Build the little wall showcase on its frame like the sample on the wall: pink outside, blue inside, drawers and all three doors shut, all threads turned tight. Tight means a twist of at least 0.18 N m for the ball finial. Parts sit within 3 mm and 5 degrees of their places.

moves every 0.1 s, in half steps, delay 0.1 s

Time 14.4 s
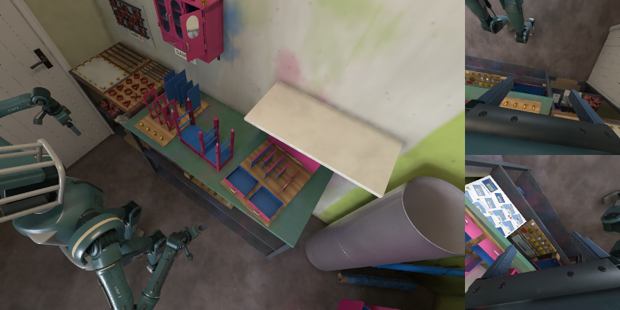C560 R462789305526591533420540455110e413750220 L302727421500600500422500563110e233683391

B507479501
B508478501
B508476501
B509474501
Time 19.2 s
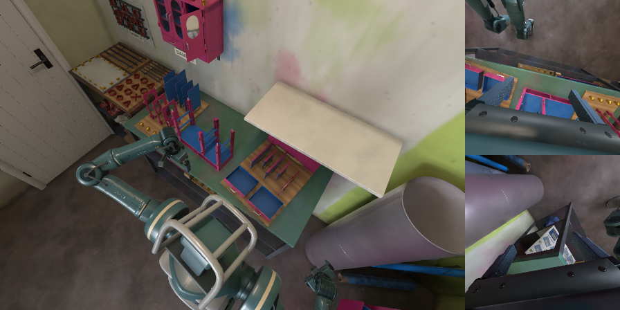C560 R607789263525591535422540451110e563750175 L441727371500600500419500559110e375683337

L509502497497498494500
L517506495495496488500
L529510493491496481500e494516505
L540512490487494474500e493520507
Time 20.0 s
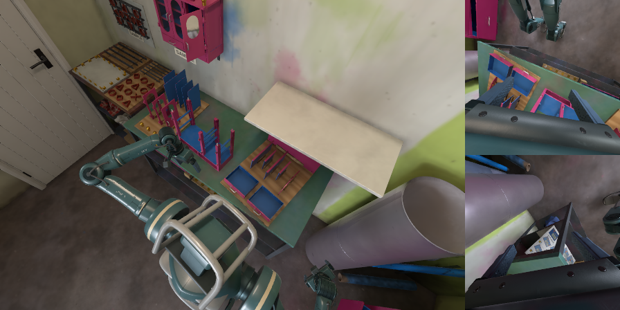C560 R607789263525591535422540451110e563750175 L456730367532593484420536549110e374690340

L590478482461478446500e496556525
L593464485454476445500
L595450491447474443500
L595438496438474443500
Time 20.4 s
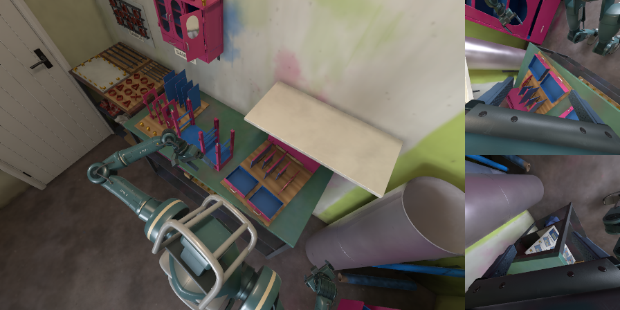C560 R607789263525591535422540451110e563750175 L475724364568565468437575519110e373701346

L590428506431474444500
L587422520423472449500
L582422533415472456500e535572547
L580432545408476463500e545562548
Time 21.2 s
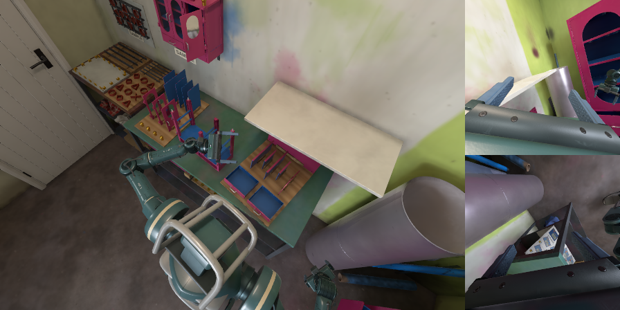C560 R607789263525591534422540451110e563750175 L513699377595475482495544410110e388728364

L597526530408490509500
L596542512414492517500
L591550492426492523500e581512534
L584556473435494530500e578502531
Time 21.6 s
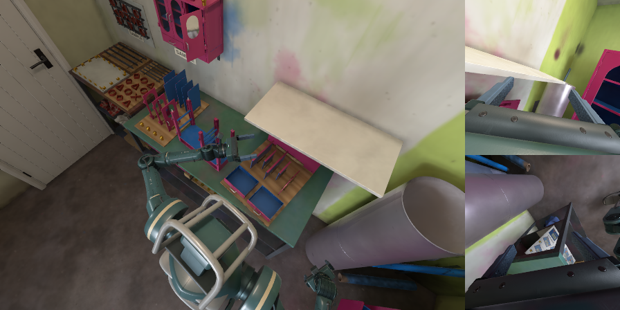C560 R607789263525591534422540451110e563750175 L536706381598482508503472404110e409735375

L572560457445494538500e577490527
L559560445456494541500e571480524
L543562435463496543500e567476519
L529564432471496546500
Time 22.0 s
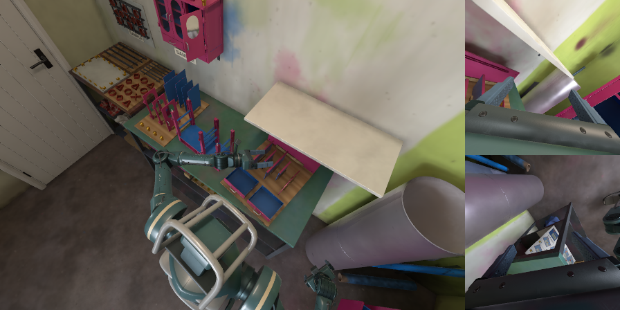C560 R607789263525591534422540451110e563749175 L548717372599510513517446418110e421733379

L514564430480496549500
L500562432486494549500
L487560436491494549500
L475558441497494549500
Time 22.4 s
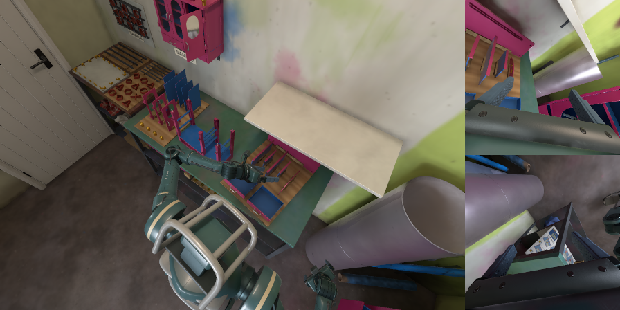C560 R607789263525591534422540451110e563749175 L550731357588545513540444427110e435727382

L466552449503494547500
L460544458505494544500
L456538467508496541500
L454532474511496539500
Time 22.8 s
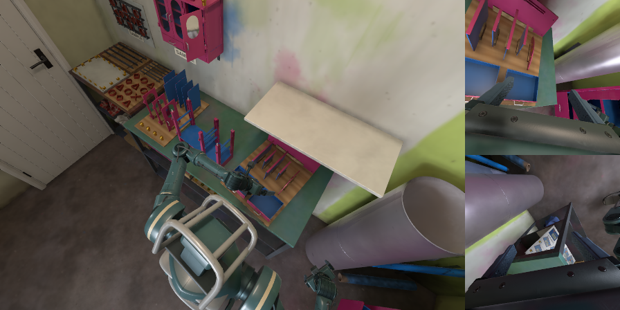C560 R607789263525591534422540451110e563749175 L543742346567572518559463428110e447720382

L455526481513494534500
L458520487513494532500
L461512490513496526500
L466508493512496522500
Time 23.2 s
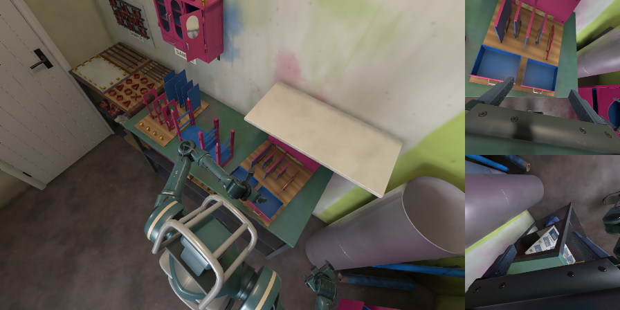C560 R607789263525591534422540451110e563749175 L533747343547584528568485428110e454713380

L473506498511496517500
L480504499508498514500
L486502499505500509500
L492500500
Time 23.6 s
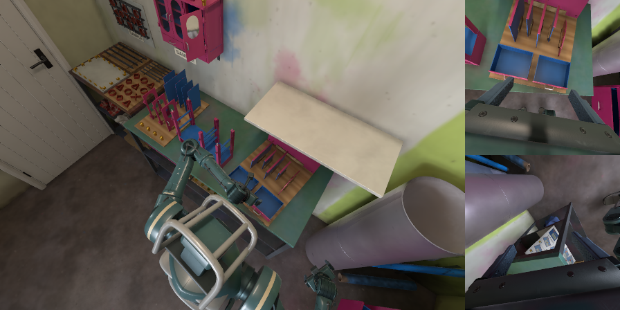C560 R607789263525591534422540451110e563749175 L528748342536586535571499429110e458710379

hold
hold
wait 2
L512506516500498500460
L527514535499498501460
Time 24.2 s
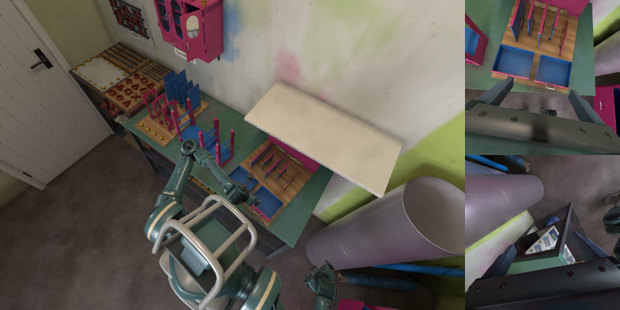C560 R607789263525591535422540451110e563749175 L527748342536586535570500429110e458709379

L540522555499500501460
L550528568500500500460
L555530574500500500460
L558530577500500500460
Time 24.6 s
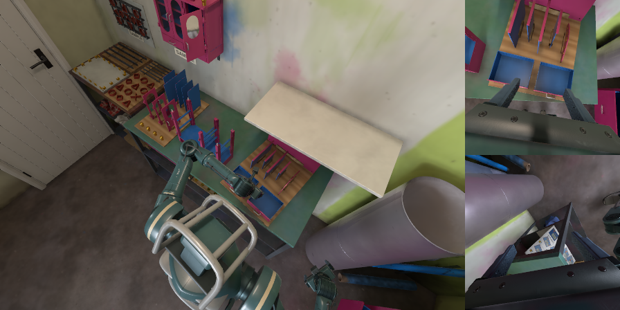C560 R607789263525591535422540451110e563749175 L535752353535587535571500430082e457713380

L558530577501500499460
L559530579501500499464
L559530579
L558530577
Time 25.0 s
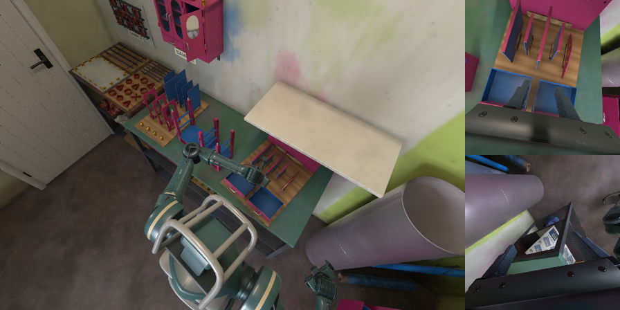C560 R607789263525591534422540451110e563749175 L549760372535587535571500430042e461718379

L558530577
L558532574500500500500e540512484
L556536568e540512482
L549540558e542518480
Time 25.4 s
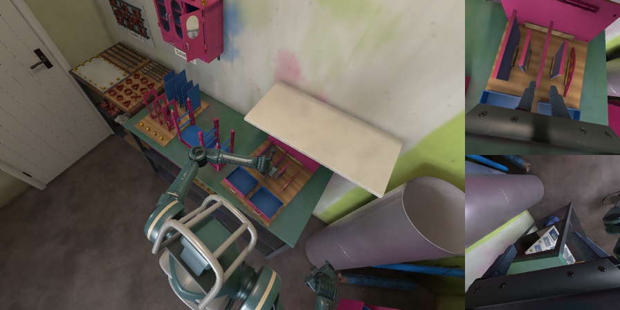C560 R607789263525591534422540451110e563750175 L560766386534587535571501430028e466720377

L534540539e529518484
L521534519
L510518507
hold
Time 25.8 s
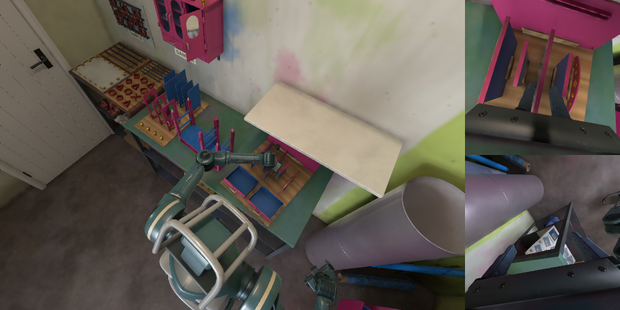C560 R607789263525591534422540451110e563750175 L568774395534587535571501430028e473724373

hold
hold
hold
L507510507501502499500
L512522516
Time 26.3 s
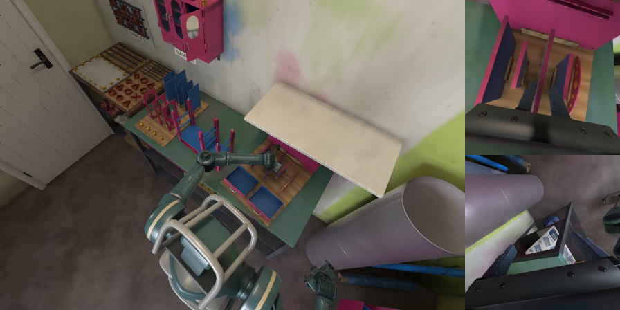C560 R607789263525591535422540451110e563750175 L568774396535587536571501430028e474724373

L515532519
L515534516
L512532513
L510524510
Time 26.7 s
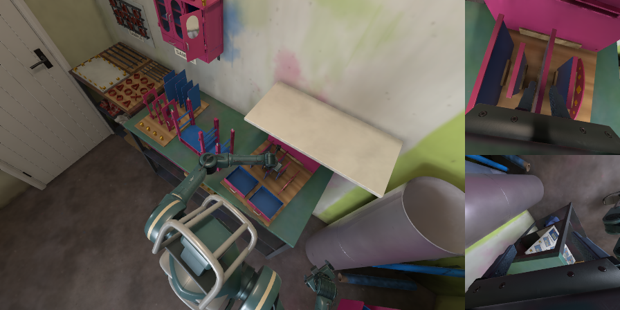C560 R607789263525591534422540451110e563750175 L571780399535586536570501429028e477727371

L505512506
hold
L500500500
L500500500500500500471
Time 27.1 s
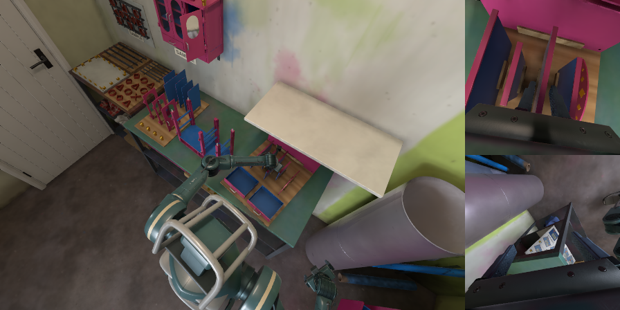C560 R607789263525591534422540451110e563750175 L572784401535586536570501429028e479729369

hold
hold
hold
hold
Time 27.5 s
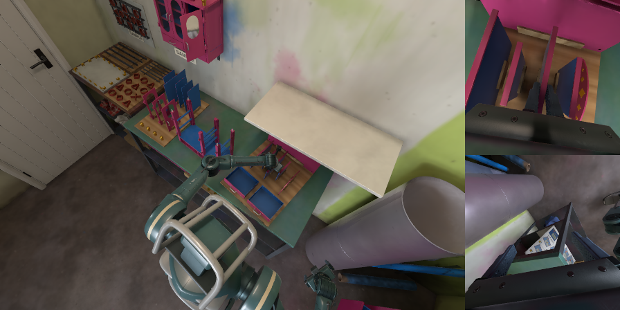C560 R607789263525591535422540451110e563750175 L572784401535586536570501429010e479729369

L500500500
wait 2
E508498
E532492
E564484
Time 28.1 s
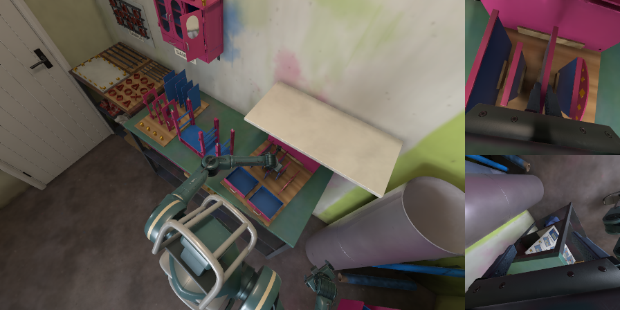C560 R607789263525591535422540451110e563750175 L572784401535586536570501429010e479729369

E593477
E605474
E598476
E570483
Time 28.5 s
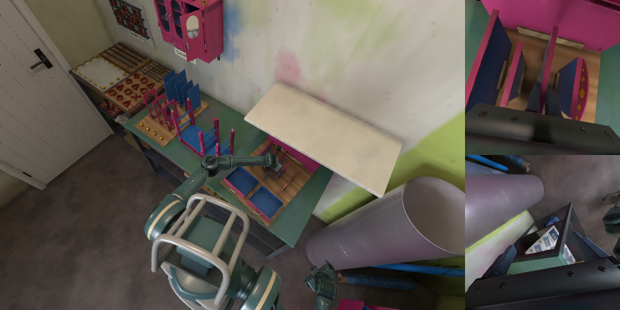C560 R607789263525591535422540451110e563750175 L572784401535586536570501429010e479729369

hold
hold
hold
hold
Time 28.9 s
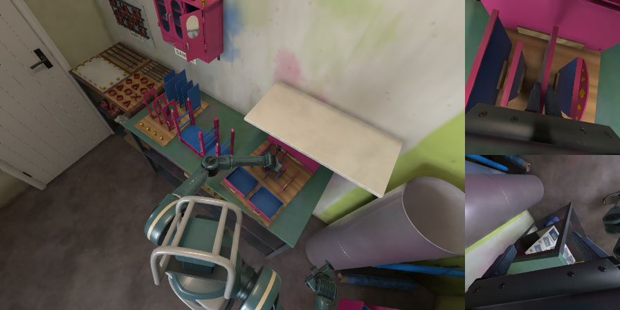C560 R607789263525591535422540451110e563750175 L572784401535586536570501429010e479729369

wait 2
L500496500
L500476500
L500452500502502500500
L497430496504504497500
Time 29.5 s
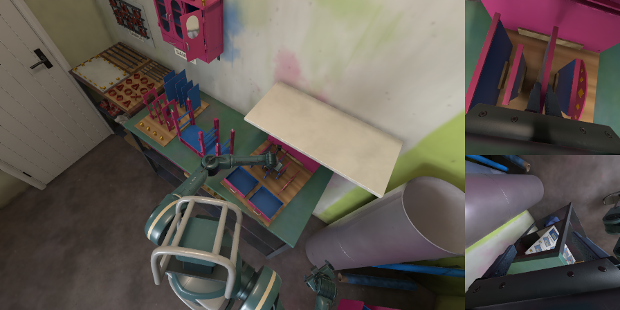C560 R607789263525591534422540451110e563750175 L572781401535586536570501429010e478728370

L490420492508506497500
L477432486517510493500
L464454478525516490500
L457474473529520489500
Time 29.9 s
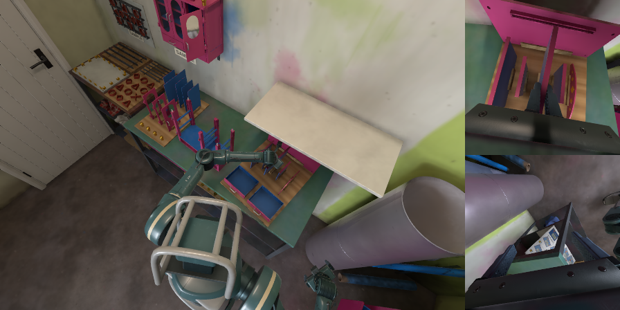C560 R607789263525591535422540451110e563750175 L568765397543580543564506424010e469721376

L456484471529522489500
L458490469529522489500e433494522
L456492469529520491500e436496517
L456490467530520489500
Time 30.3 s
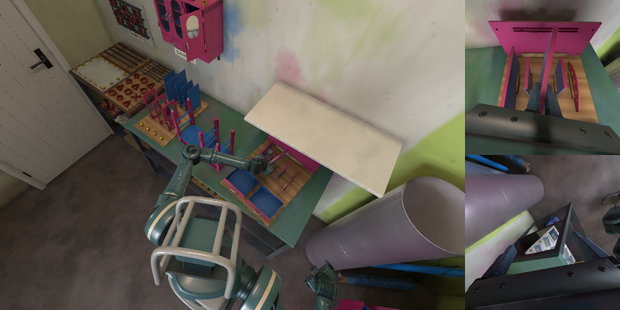C560 R607789263525591534422540451110e563750175 L559763392555567550554517418010e457721380

L456488467530522489500
L458490467529522489500
L458490467529522489500
L456490467530522489500
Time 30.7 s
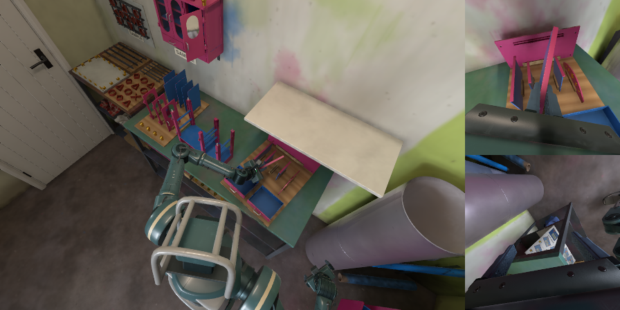C560 R607789263525591535422540451110e563751175 L550761385568550553543532415010e444722382

L451490466530520489500
L441494464530520489500
L428498462530518487500
L415506464528516487500
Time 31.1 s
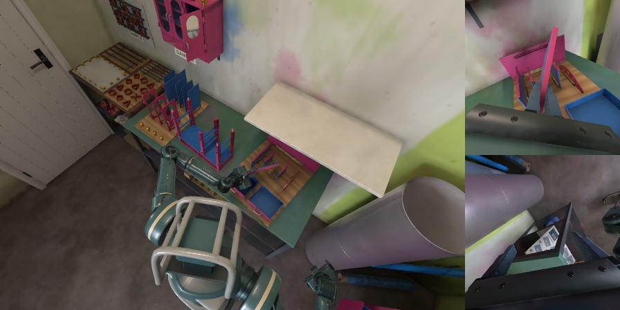C560 R607789263525591535422540451110e563751175 L538759377580532551533547418010e430726382

L404512464524514488500
L399518467520510488500
L398522473518506489500
L397522479517504491500
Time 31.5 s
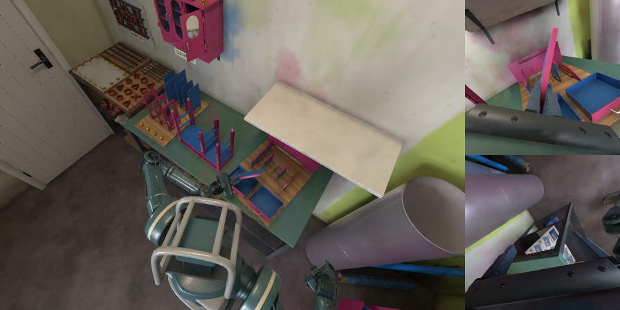C560 R607789263525591535422540451110e563751175 L517763369587517547530558424010e407731375

L396522486517504493500e399478434
L394518496520504497500e404458429
L394516508522506500500
L396512522525506506500
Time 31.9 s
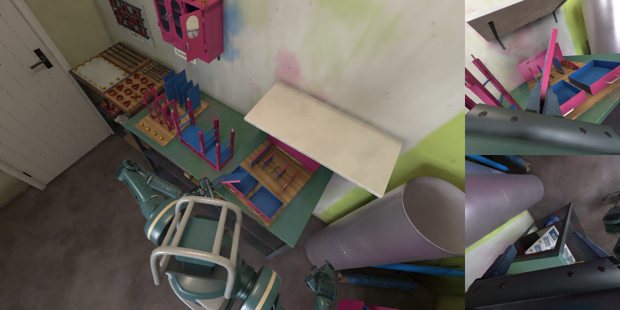C560 R607789263525591535422540451110e563749175 L494767367589507546530566431010e384727361

L397508536530506511500
L401502548533508513500
L404498555533508515500
L407496561533508517500
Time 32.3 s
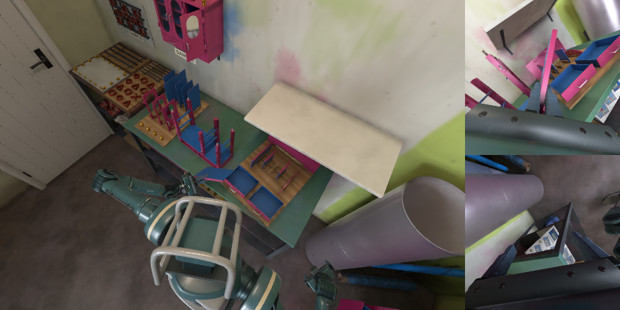C560 R607789263525591535422540451110e563750175 L472769375591505542520581446010e369715343

L411494560535506516500
L411494560535506516500
L409494562533508517500
L409494562533508517500e496490487
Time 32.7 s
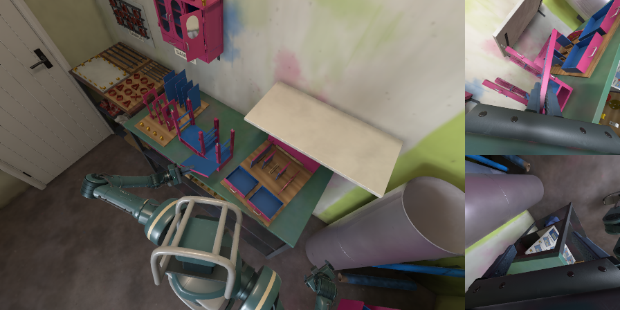C560 R607789263525591535422540451110e563750175 L452768388592507539507594467010e366707334

L409496562535506516500
L411496562535506516500
L411496562533506517500
L413496562533506517500
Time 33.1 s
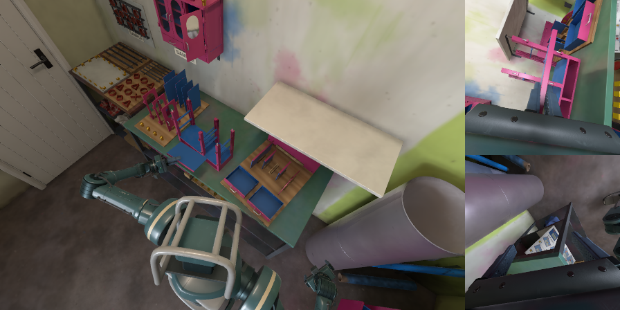C560 R607789263525591535422540451110e563750175 L429767404593510535491600495010e366706335

L420496563531506517500
L449498568524504512500
L483498568517502507500
L512498557509500505500
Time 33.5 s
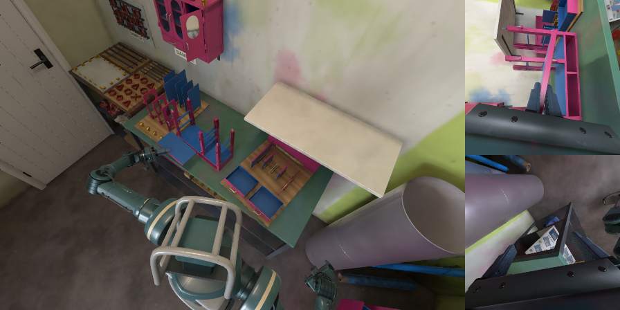C560 R607789263525591535422540451110e563750175 L418767416594513533482598513010e368709340

L523498541504498501500
L518498519
L507498507
hold
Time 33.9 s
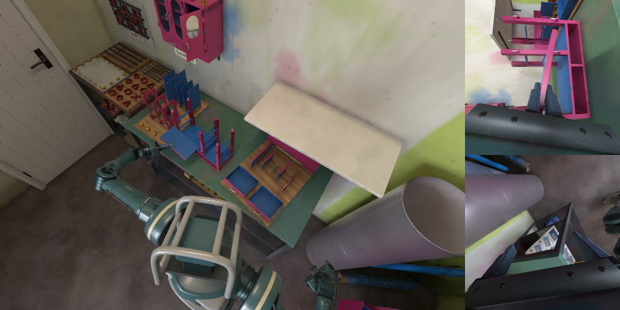C560 R607789263525591534422540451110e563750175 L421767423593513534481597516010e370713345

hold
hold
L500500498502502498500
L500500498501506496500
L500500498501506496500
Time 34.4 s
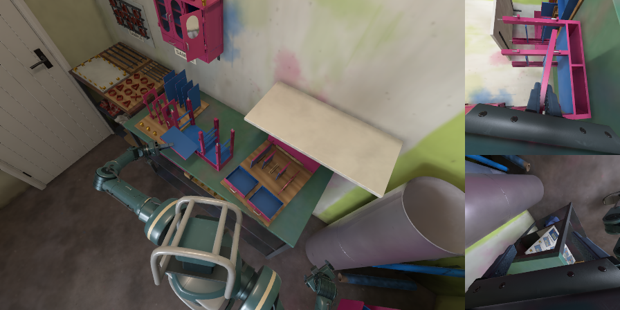C560 R607789263525591535422540451110e563750175 L421766423594512533482597517010e371713345

L502502498502506498500
L500500498504506497500
L502500498504506497500
hold
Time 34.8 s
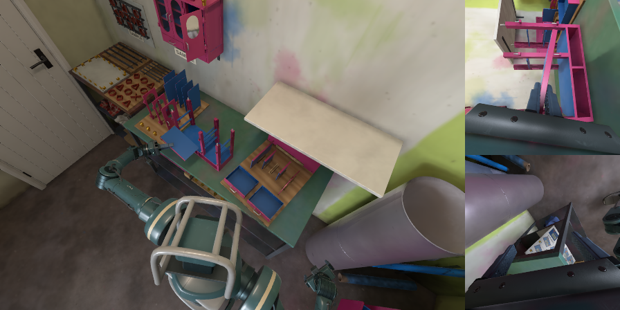C560 R607789263525591534422540451110e563750175 L421767423595510529485597519010e372715347

hold
hold
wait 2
L506498509
L511496518
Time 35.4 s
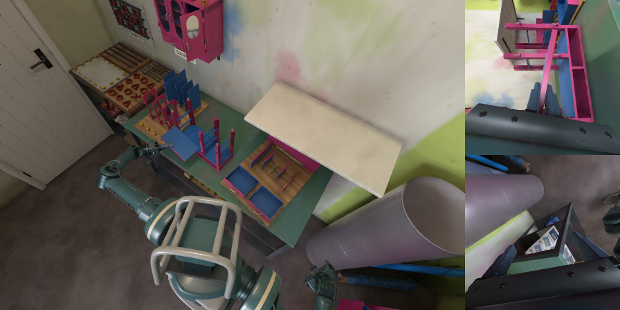C560 R607789263525591535422540451110e563750175 L422767423596509528485597519010e372716348

L521498527
L531498535
L540498546
L548500555
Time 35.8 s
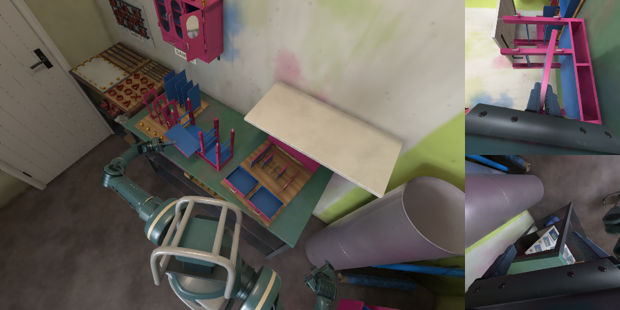C560 R607789263525591534422540451110e563750175 L427767429596509528485597519010e374718351

L551500560
L551498560
L546498553
L538498544
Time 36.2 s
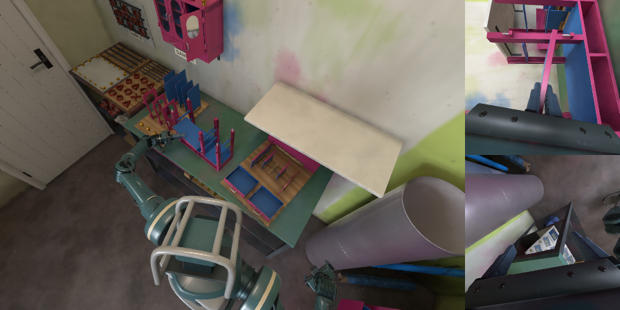C560 R607789263525591534422540451110e563750175 L438766442596509528485597519010e382725359

L528500534
L521502525500498498500
L513510514495498493500
L505520505489500486500e530518519
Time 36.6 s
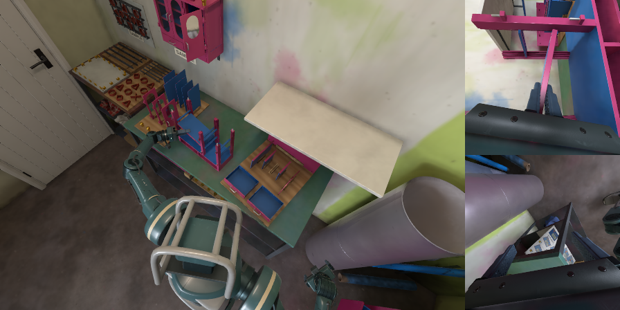C560 R607789263525591534422540451110e563750175 L444767449596509528486597519010e389729365

L500526502485500482500e531526517
L500526502484500480500
L500526500485500484500
L500518500490500488500
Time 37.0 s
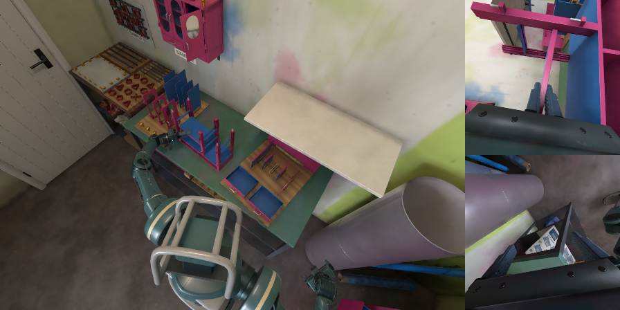C560 R607789263525591535422540451110e563749175 L444773449596499528499600506010e397737368

L500508500
hold
L500500500500500500500
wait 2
L500500500500500500516
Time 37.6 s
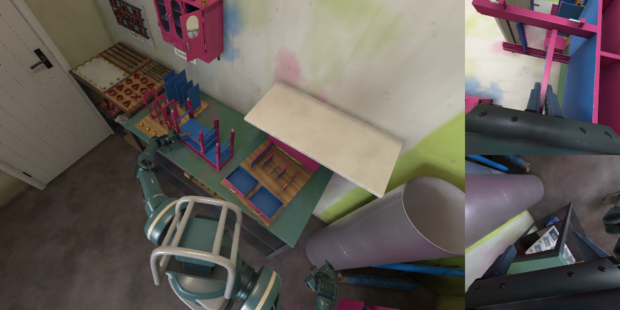C560 R607789263525591534422540451110e563749175 L444774449596497528502600505010e398739369

hold
hold
hold
L487500496
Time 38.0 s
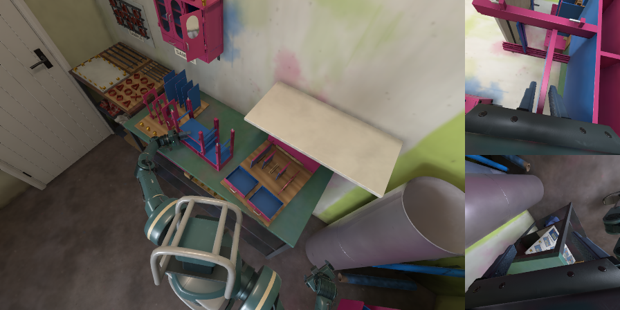C560 R607789263525591535422540451110e563749175 L444774449596497528502600505026e398739369

L466500490
L457502477496498499500
L475504460489494498500
L493502448485492496503
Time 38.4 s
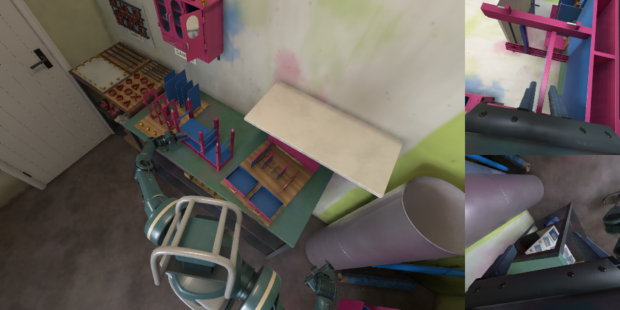C560 R607789263525591534422540451110e563749175 L438775447596497528502600503026e395738367

L516502440479490498500
L538504437475486496500
L552504428473486495500
L563504420471486495500
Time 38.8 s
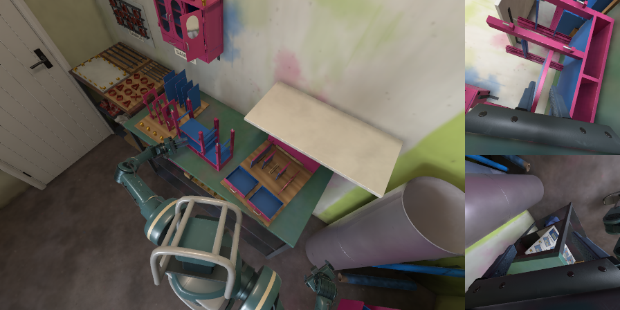C560 R607789263525591535422540451110e563749175 L441775435593499537505599489029e381726358

L569504417467486496500
L571504417464488494500
L571506421464488492500
L576506424464490492500
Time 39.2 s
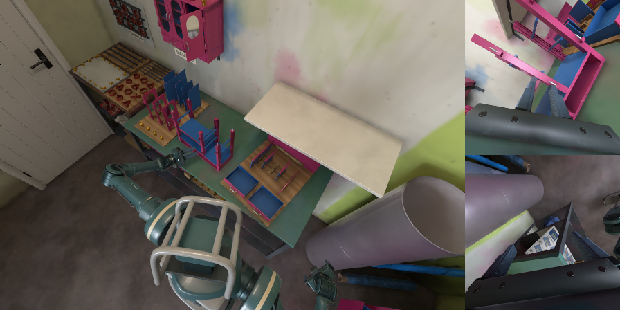C560 R607789263525591534422540451110e563749175 L456776415588506548513592464029e374717350

L577504428464492494500
L577504430462494494500
L577504432462494492500
L580504433462492492500
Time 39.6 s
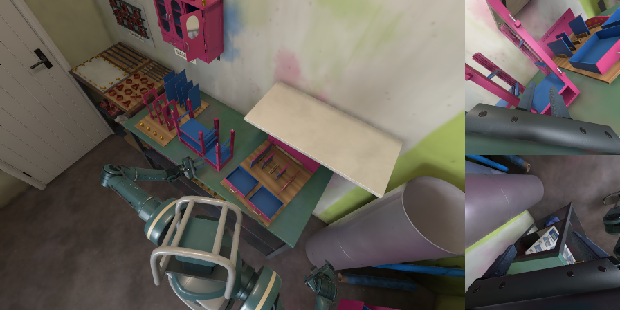C560 R607789263525591534422540451110e563749175 L471777401585515550519581444029e374717351

L578504438462492494500
L579504442464492494500
L579502450464490494500
L581500462463488498500e553540548
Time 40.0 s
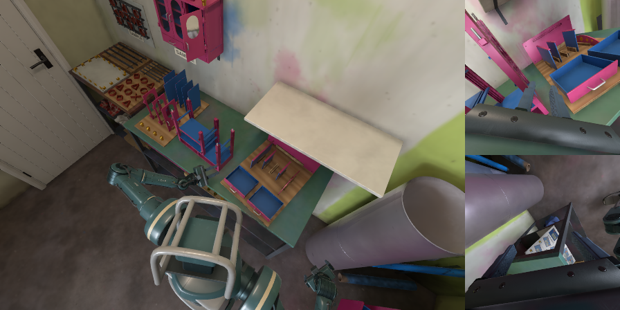C560 R607789263525591534422540451110e563749175 L490778386583525550528559424029e381727358

L581500476464486502500e566538553
L582496492466484504500e577532556
L580496506465482506500
L581492522467480510500
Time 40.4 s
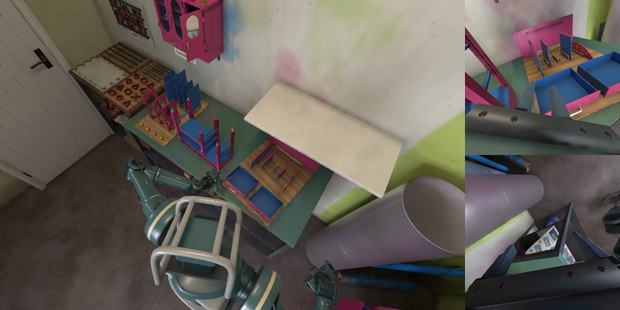C560 R607789263525591534422540451110e563749175 L508777382577538550536538415029e397734370

L579490533470480513500
L578486541470480513500
L577486544470478513500
L576486542470478513500
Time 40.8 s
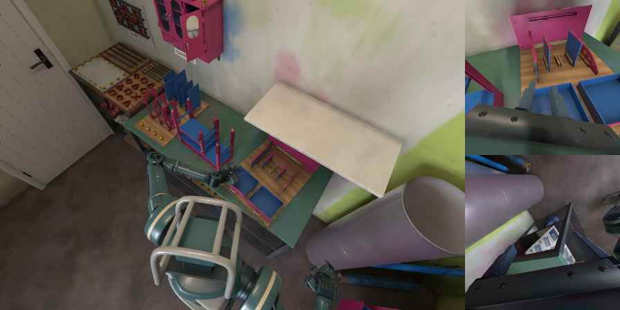C560 R607789263525591534422540451110e563749175 L523775389567554551545525414029e414733377

L578486539470478513500
L578484541470478513500
L578484541470478513500
L576484542472480513500
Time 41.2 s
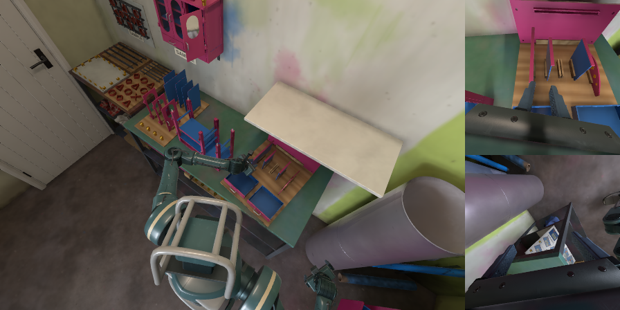C560 R607789263525591534422540451110e563749175 L543771399551573546558510419029e443728382

L576490540472480513500
L572502540476482512500
L561516536481486509500
L537532528
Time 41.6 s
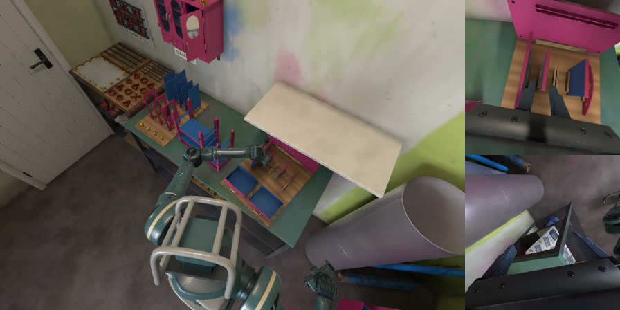C560 R607789263525591534422540451110e563749175 L557769406539584538568502426029e461725378

L518534519
L504522511502498500500
hold
L498500500
